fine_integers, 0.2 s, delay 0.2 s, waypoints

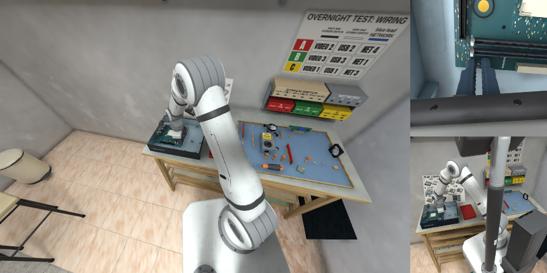R 528 224 880, -1 0 -100, 98 -17 -1, 8. Base. Camera 0 141 1536, 64 -8 -76, -12 -99 0
52757,22407,88006,-24046,-20201,106,793,0,0,0

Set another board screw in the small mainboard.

52865,22393,87980,-27929,-14333,98,1293,92,0,-1
